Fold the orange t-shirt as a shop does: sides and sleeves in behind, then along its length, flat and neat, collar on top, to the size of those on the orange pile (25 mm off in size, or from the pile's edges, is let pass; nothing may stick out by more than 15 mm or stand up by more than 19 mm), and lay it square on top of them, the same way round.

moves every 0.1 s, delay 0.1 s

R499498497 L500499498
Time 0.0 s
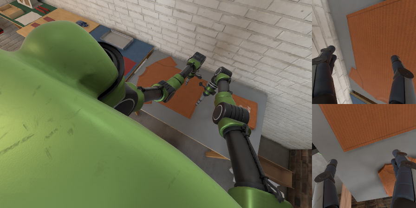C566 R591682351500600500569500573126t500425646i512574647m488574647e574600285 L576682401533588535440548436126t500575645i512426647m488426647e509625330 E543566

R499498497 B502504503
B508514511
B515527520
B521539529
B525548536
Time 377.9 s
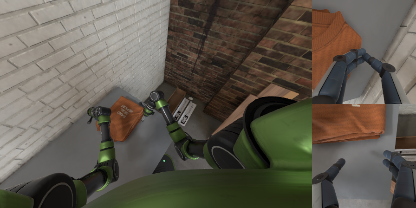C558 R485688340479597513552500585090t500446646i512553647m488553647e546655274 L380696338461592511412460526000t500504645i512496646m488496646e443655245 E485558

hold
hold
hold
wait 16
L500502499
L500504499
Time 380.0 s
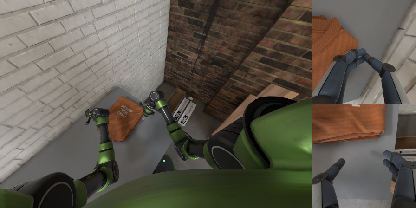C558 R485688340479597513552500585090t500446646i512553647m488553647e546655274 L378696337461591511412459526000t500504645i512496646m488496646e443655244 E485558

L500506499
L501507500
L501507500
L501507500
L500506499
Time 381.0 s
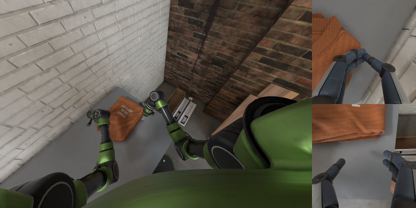C558 R485688340479597513552500585090t500446646i512553647m488553647e546655274 L378701337461591511412459526000t500504645i512496646m488496646e443655244 E485558

L501507499
L501507499
L501506499t500496499i500502499m500503499
L500507499t500493497i500505498m500506498
L500507499t500492496i500506497m500506497
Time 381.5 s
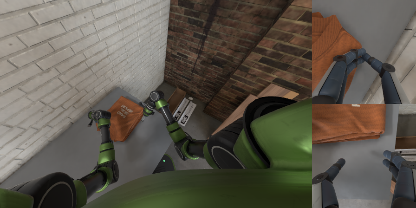C558 R485688340479597513552500585090t500446646i512553647m488553647e546655274 L378704337461591511412459526000t500503645i512496646m488496646e443655244 E485558

L500507499
L500507499t500493497
L500507499i500505498
L500508499
L500510499m500505498
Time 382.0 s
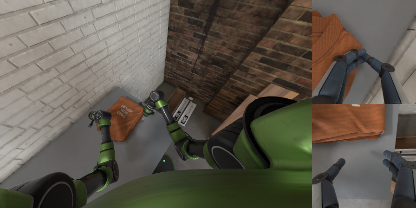C558 R485688340479597513552500585090t500446646i512553647m488553647e546655274 L377706337461591511412459526000t500502645i512497646m488497646e443655245 E485558

L500500500
L500499499
hold
hold
Li500505498
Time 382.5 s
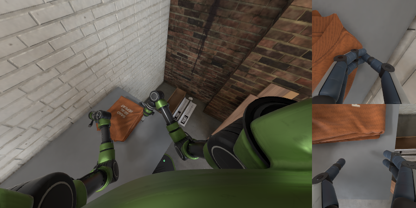C558 R485688340479597513552500585090t500446646i512553647m488553647e546655274 L377706337461592511412460526000t500503645i512497646m488497646e443655245 E485558

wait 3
L501502499
L501505498
L501507498
L501508498
L501509498
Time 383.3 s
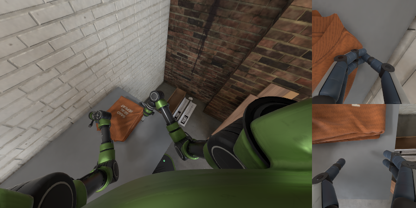C558 R485688340479597513552500585090t500446646i512553647m488553647e546655274 L377707337461591511412459526000t500503645i512498646m488498646e443655245 E485558

hold
L500508499
L500508499m500504498
Lt500492496
L501507498
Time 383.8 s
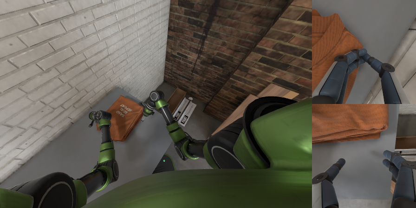C558 R482689340479597513553500585090t500446646i512553647m488553647e543656274 L375709338461592511412460527000t500503645i512498646m488499646e439656246 E485558

L501507498
L501508498
hold
hold
L502508498
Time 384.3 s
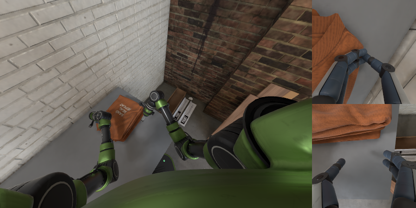C558 R482689340479597513553500585090t500446646i512553647m488553647e543656274 L375709338461591512412460527000t500504645i512499645m488500645e439656246 E485558

hold
hold
L501508498
L501509498
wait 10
L501499499
L501497498
L501490498
L502484498
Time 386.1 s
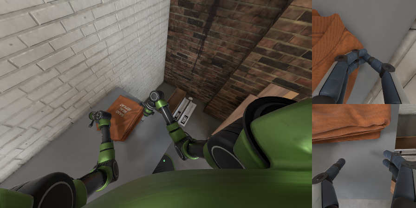C558 R482689341479597513553500585090t500446646i512553647m488553647e543656275 L375709338462592511412460527000t500504645i512499646m488499645e439656246 E485558

L501481498
L502479499
L503482502
L506486506501501500500
L509490512
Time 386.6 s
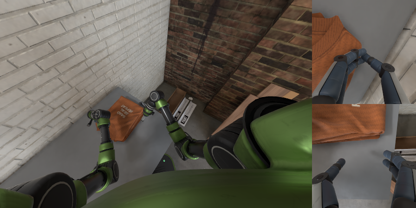C558 R485688340479597513552500585090t500446646i512553647m488553647e546655274 L378701337461591511412460526000t500502644i512497646m488497646e443655244 E485558

L512493517500502500500
L516494522t500501500i500500499m500501500
L519495527500502501500i500499500m500499500
L523495531t500502500
L525496535500502500500t500500499
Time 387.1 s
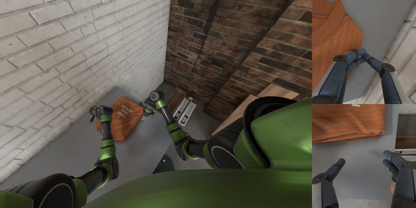C558 R485688340479597513552500585090t500446646i512553647m488553647e546655274 L383699344461591512413459528000t500504645i512496646m488497646e443654249 E485558

L526497536i500501500m500501500
L525498534t500499500
L521498529500501500500t500499500m500501500
L517499522
L511499513
